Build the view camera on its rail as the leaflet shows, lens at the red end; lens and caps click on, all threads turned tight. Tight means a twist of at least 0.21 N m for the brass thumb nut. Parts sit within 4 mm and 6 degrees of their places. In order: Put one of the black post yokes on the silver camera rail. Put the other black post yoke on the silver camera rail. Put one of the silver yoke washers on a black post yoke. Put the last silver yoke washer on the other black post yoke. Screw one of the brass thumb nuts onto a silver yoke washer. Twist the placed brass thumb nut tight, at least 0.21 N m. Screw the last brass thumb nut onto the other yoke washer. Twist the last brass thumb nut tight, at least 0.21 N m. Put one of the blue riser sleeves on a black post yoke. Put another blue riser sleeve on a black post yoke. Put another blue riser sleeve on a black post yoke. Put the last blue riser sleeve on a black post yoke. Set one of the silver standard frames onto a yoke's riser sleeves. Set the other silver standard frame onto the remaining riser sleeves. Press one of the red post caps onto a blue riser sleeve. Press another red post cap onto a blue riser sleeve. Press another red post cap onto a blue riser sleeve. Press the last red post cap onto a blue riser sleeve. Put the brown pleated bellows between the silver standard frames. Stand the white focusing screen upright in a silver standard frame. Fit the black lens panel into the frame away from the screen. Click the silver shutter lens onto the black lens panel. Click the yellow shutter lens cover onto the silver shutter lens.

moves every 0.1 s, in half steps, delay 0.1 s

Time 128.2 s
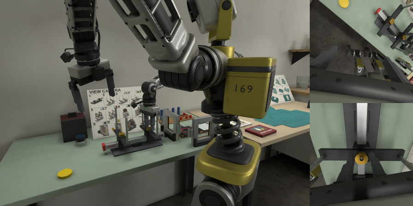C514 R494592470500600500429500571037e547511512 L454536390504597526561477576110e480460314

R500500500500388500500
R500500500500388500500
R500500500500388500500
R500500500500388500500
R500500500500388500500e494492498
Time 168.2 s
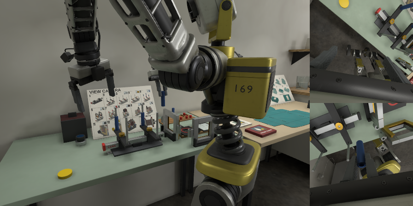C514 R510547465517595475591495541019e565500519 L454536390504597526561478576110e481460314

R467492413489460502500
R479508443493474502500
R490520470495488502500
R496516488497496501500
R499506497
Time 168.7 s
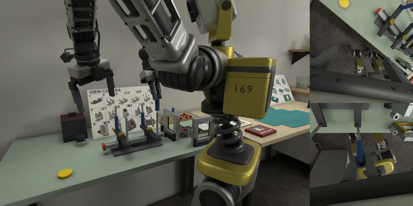C514 R504547448522594473577500564019e546500511 L454536390504597526561478576110e481460314

hold
hold
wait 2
R502500501
hold
hold
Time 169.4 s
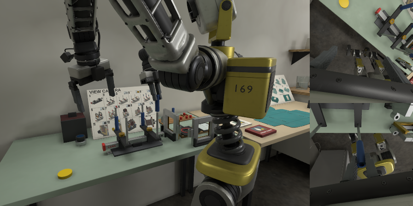C514 R504548448522594474576500564019e546501511 L454536390504597526561477576110e481460314

hold
R499502502
R499506504
R499512502
R500516500
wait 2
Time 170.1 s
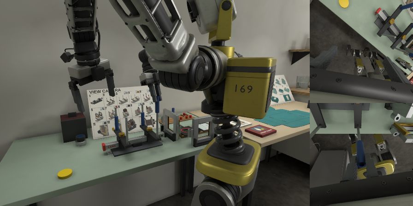C514 R504550449522594474576500564019e546502511 L454536390504597526561477576110e481460314

hold
R500524500
R499550502
R502564501
R500566500
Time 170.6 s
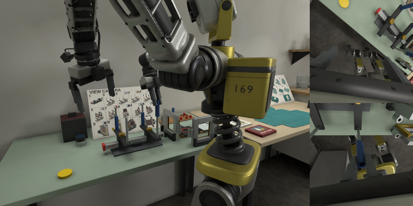C514 R504556449522594474576500565019e546505511 L454536390504597526561477576110e481460314

R500566500
R500566500
R500566500
R500564500
R500550500
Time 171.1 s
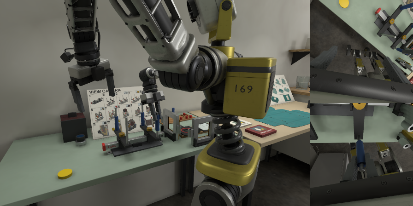C514 R504574449522594474576500564019e546514511 L454536390504597526561477576110e481460314

R500534500
R500516500
hold
hold
R500500500500500500517
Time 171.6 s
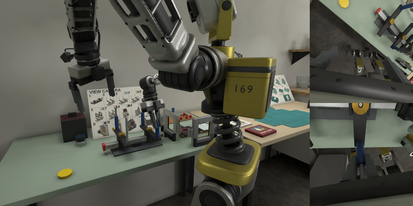C514 R504581449522594474576500564019e545518510 L454536390504597526561477576110e481460314

hold
hold
R500500500
R496486505
R489458511
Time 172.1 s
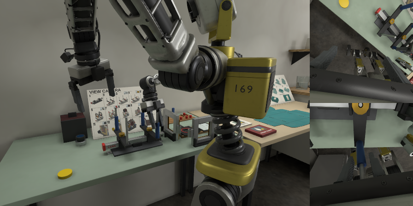C514 R504582449522594474576500564036e545518510 L454536390504597526561477576110e481460314

R487438523
R489432534502504501500
R498442557506510500500
R508458586515518501500
R521476610521524501500
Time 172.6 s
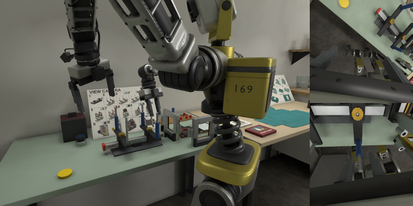C514 R502567457521595475579499562036e549510513 L454536390504597526561477576110e480460314

R530492625523528500500e573470527
R535504629525532501500e580482526
R535510629525534501500e578492521 Le500498500
R537516629525532503500e572498514
R537518629526532504500e569500509 Le503506499
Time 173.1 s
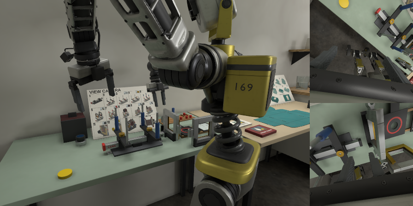C514 R510565490515598490592490537036e569504520 L454536390504597526561477576110e480460314

R539518628526534504500e566498506
R540520626526534505500
R540520626526532505500
R540522626524530505500
R540524626524528505500
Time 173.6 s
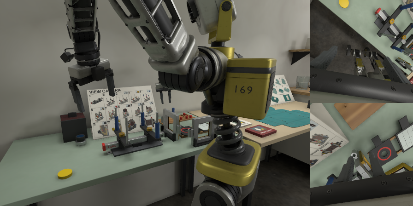C514 R520570524511599510599489504036e586505521 L454536390504597526561477576110e481461314

R540526626525528507500
R541530624523528507500
R540532622521526506500e511508500
R534538603519520507500e500508500
R523546575513512505500
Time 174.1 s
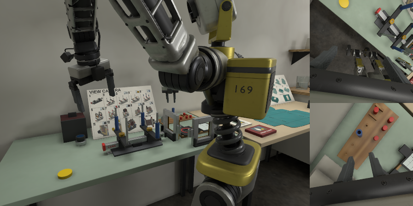C514 R532578558511596527597496476036e593509521 L454536390504597526561477576110e481460314

R512540543507506503500
R503520516
hold
hold
hold
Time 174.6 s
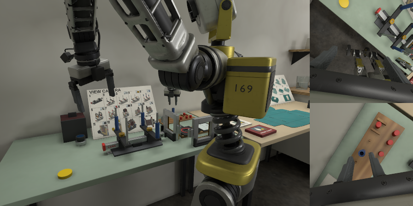C514 R536585569510594533595500470036e592511521 L454536390504597526561477576110e480460314

hold
hold
R498500499
hold
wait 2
R500522504
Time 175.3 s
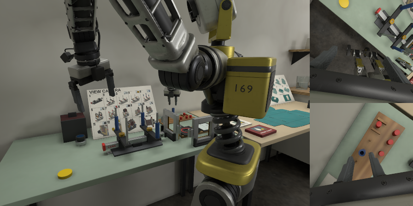C514 R535585569510594533595500470036e592511521 L454536390504597526561477576110e480460314

R503542510
R505550510
R505548510
R504538508
R502524507
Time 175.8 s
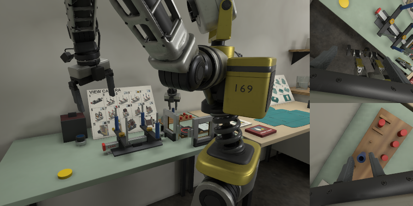C514 R536596571510594532595500470036e589515521 L454536390504597526561477576110e480460314

R501512503
R500504500
R500500500
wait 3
R500500500501500498464
hold
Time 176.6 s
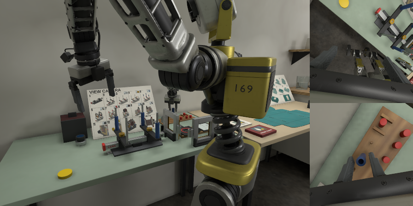C514 R536598572510594533595500470036e588516521 L454536390504597526561477576110e480460314

R500500500500500500500
hold
R500486500
R498460499
R492442488500494500500
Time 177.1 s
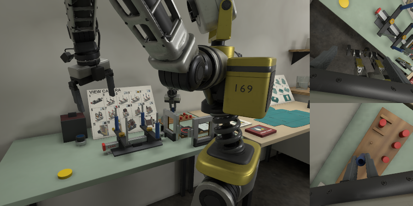C514 R536596572510594533595500470019e588516521 L454536390504597526561477576110e480460314

R480440469497486501500
R465444446497474501500
R450446422496462500500
R440450403494454500500e506478502
R439456396494450500500e496476499
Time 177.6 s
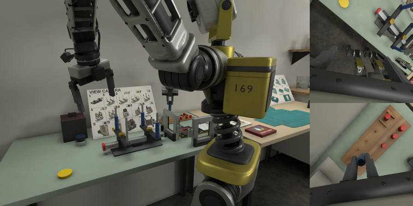C514 R527580558502595532600500493019e593510521 L454536390504597526561477576110e480460314

R439460394496448499500
R438462391496448499500
R439462389496446499500
R442464388496444499500
R444466387496444499500
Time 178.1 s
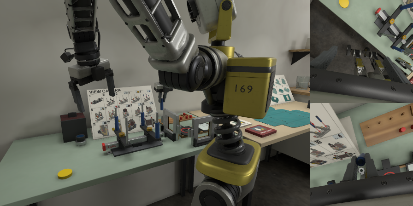C514 R511569529488596527591500541019e589506521 L454536390504597526561477576110e480460314

R444466387496444499500e451478499
R444464387498444499500
R447466386500444500500
R447466384500442500500
R449466385500442500500
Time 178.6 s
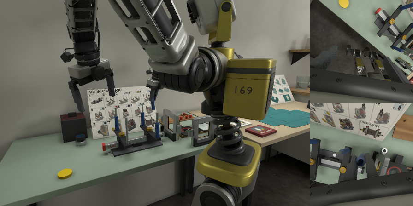C514 R496560498478596516557499582019e575501521 L454536390504597526561478576110e481461314

R449466385499444502500e426480481
R449468385499444502500e421478472
R450470383499444502500e422482469
R450470383499446504500e422488462
R450468383498446506500e424488457
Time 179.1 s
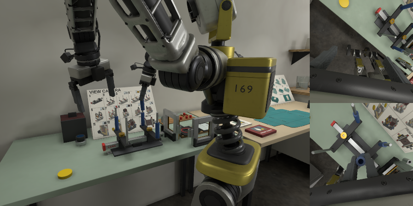C514 R482551466472596503508499600019e554496514 L454536390504597525560478576110e480460314

R451470381498446506500e425490450
R454476389498450506500e432492449
R459486399498456506500e440498450
R469498424496468505500e453508459
R482514457499482504500e472516477
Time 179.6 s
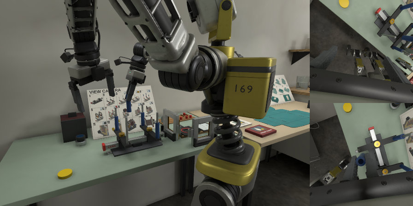C514 R470545437470594488463500593019e534493501 L454536390504597526561478576110e480460314

R492518482499492502500e488514491
hold
R500502500
R500500500500500500500
hold
R500502500
R501506503
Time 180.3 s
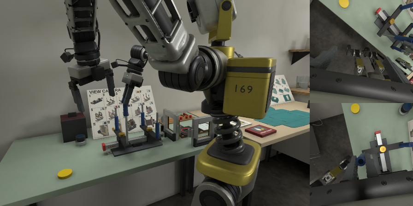C514 R468548433469594485457500590019e530496497 L454536390504597526561477576110e481460314

R503510503
R502516501
R500514500
hold
hold
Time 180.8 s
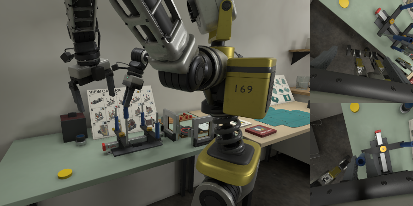C514 R468551433469594485457500590019e530497498 L454536390504597526561477576110e481460314

hold
R500500500
R500504500
R500524500
R500546500
R500562500
R500566500
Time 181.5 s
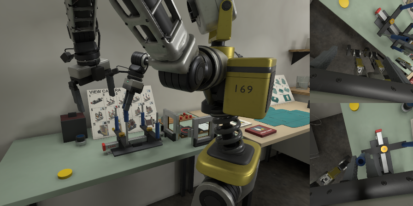C514 R468556433469594485457500590019e530500498 L454536390504597526561477576110e481460314

R500568500
R500566500
R500566500
R500564500
R501550498
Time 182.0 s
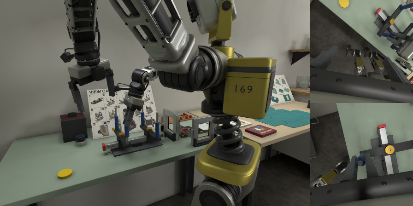C514 R468574433470594485457500590019e529510497 L454536390504597526561477576110e481460314

R500532500
R500516500
hold
hold
hold
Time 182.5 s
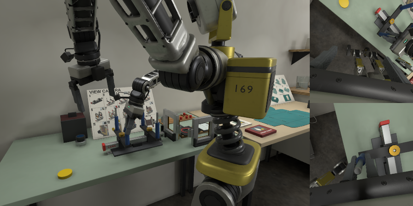C514 R468581433469594485457500590019e528514497 L454536390504597526561477576110e481460314

Le486524486
Le471550474
Le466562470
Le467566475
Le467568481
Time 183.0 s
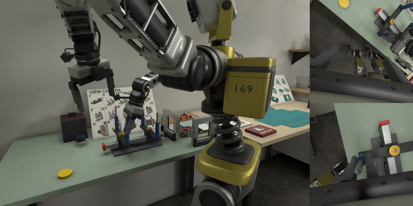C514 R468581433469594485457500590019e528514497 L454536390504597526561477576110e476469310

Le469566486
Le471564491
Le476556495
Le484540498
hold
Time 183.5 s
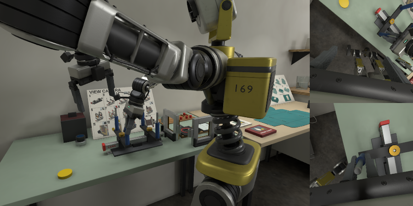C514 R468581433469594485457500590019e528514497 L454536390504597526560477576110e468486306

hold
R500504500500500500521 L500494500501500498460
L507462494502492488460
R502500501 L513428488507482477460
R509478504 L523402485513474460466
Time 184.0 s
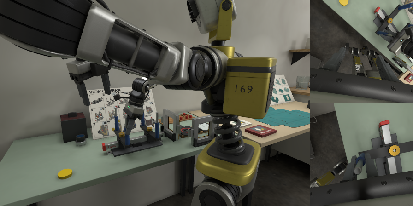C514 R468581433469594485457500590019e528514497 L455530389508596527556473579065e467488306

R516454508 L528394487519470445500
R523442519501498498500 L531400492522470436500
R533444532501496498500e533456532 L529414496525472433500
R546452554503492497500e551460545 L529430502526476431500
R561464576506488496500e573468555 L531442508525478428500
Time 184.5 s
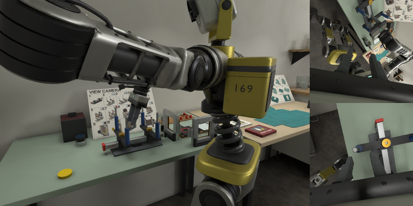C514 R475569438470594485455500589040e533507502 L462505387544573551510439579040e469495302

R571476591508482495500 L534454513523482427500
R573484596508480495500 L534464517524484430500e493620512
R573490596509478493500 L538480523522488429500e508628514
R574496598509476493500 L544496530521492427500
R576502599509474493500 L554516544520496429500
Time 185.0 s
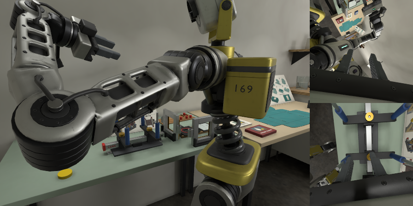C514 R494564463477596488440496580040e557501516 L472495392568520571454436562040e467523304

R576506599510472491500 L563534554516498434500
R575512597512470492500 L569550560510502446500
R575516597512468492500 L572562565502506460500
R575522597510464491500 L573570568497508475500
R572528598511462489500 L571572567492508486500
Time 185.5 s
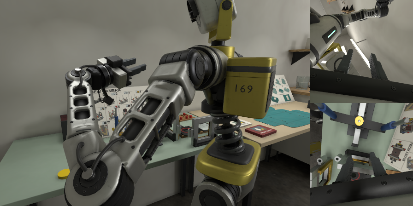C514 R514566489486599492420494560040e586503521 L489507407568478570428462558040e478549309

R571536595512458490500e567508491 L570570565489508496500e487522529
R565544593512452490500 L569570562485508501500e480520537
R552552584512450490500 L569570562481508506500e470516544
R540558570511452489500 L569570562479508511500e463514552
R521536542507470492500 L569568562477508515500e459512564
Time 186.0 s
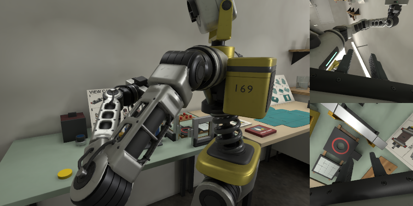C514 R531578513497600498402498522040e602507519 L509525424573484567432472568040e475556318

R508512514 L570568565476508519500
L573570566473510522500
R500500500500500500500 L577572567469510525500e455504609
L578572570465508530500e463504627
L578570570464508533500e476502643
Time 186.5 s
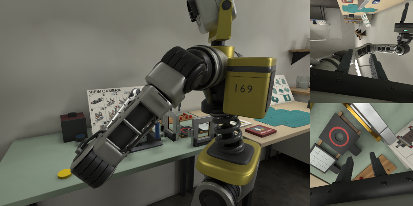C514 R533581517500600500401500513040e603508519 L529542442579511560443480579040e465560341

L576566569465508536500
L573564566465506536500
L569558562464504538500
L565554559464504538500
L564550558466506539500
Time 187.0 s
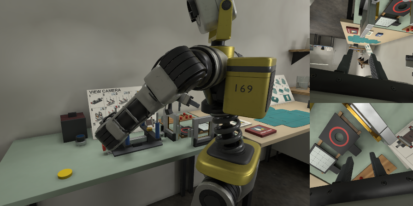C514 R533581516500600500401500513040e603508519 L551557460574551545453491588040e466559381

L561546553470506536500
L551542541476504529500
L536540529483502522500
L518526515491502512500
hold
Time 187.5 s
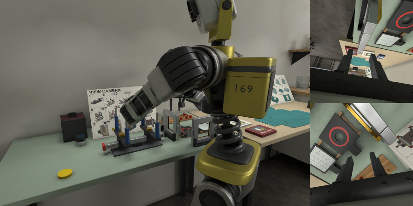C514 R533581517500600500401500513040e603508519 L565569471559576527458500591040e480549410

hold
hold
L505520504
L511542506
L513552505
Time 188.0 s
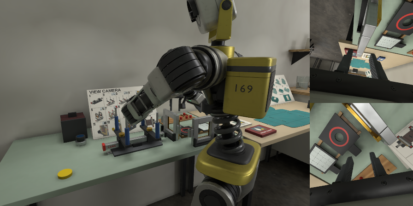C514 R533581516500600500401500513040e603508519 L566572471558577527458500591040e482549411

L511548504
L507538505
L505526504501498498500
hold
L500504500500500500500
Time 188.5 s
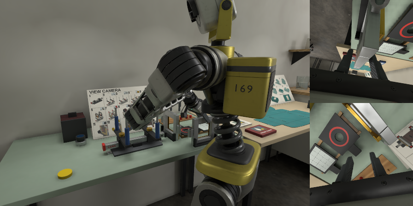C514 R533581517500600500401500513040e603508519 L568582472559576527458500591040e485554409

hold
hold
L500500500500500500460
hold
hold
hold
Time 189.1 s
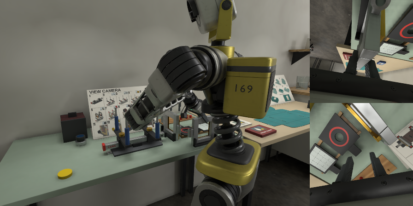C514 R533581516500600500401500513040e603508519 L568582472559576527458500591018e485554408

L500494500
L498470499502502501500e490482509
L493440495504504501500
L479412481512516509500
L463394469520528516500
L446390463527540519500
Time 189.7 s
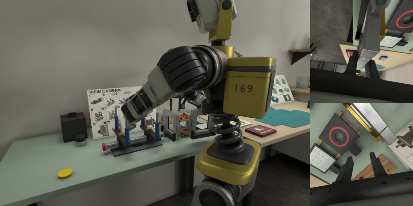C514 R533581517500600500401500513040e603507519 L565568470557578527466493594018e481549411

L436394459530548522500
L428400458533554525500
L423404460536558529500
L419414465538560529500
L419422470537562531500
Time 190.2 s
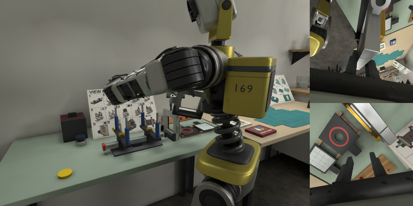C514 R533581517500600500401500513040e603507519 L546541459550583525517462591018e466530410

L420432474537564531500
L421440477537566531500
L420448481537566533500
L420454485534564534500
L423462490532564533500
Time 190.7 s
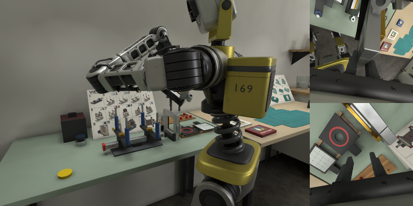C514 R533581517500600500401500513040e603507519 L525525452540588526574452547018e456517402

L426470493532566533500e474472462
L429476497532566533500e473474458
L430480497530564535500e476466457
L432484498529564537500e478470456
L434490501529564537500e482486461
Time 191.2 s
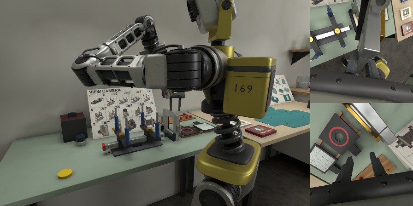C514 R533581517500600500401500513040e603507519 L505519451528591530595476483018e449510392

L435494503528564538500e484494462
L437498504526564540500e487482461
L440502505523564541500e489488466
L444504507521564542500e490502470
L446510507521564542500e493508474
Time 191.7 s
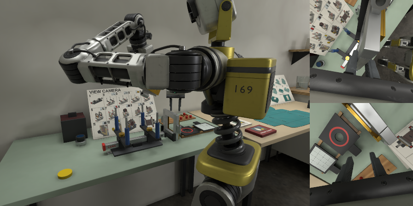C514 R533581517500600500401500513040e603508519 L488519452514592537568518429018e445506382

L446512507518564543500
L448514508515562546500
L452516508514562548500
L456520509512562547500
L456522509510560548500
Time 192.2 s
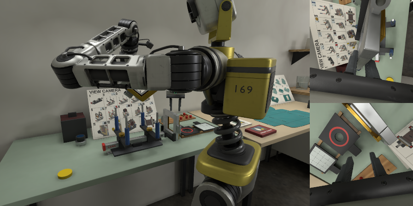C514 R533581517500600500401500513040e603508519 L474523454499589546504546411018e443509375

L459524508506558552500
L460526504504558553500
L464530504501558554500
L466532504499556555500
L469538503496554556500
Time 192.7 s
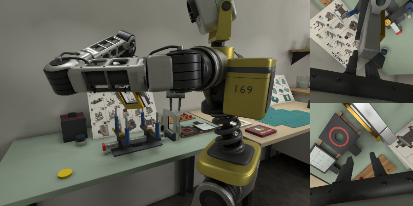C514 R533581517500600500401500513040e603508519 L463531456483582554437533430018e442512368

L474542501495550554500
L482546497495536541500
L491544496495522524500
L499528497496510511500
hold
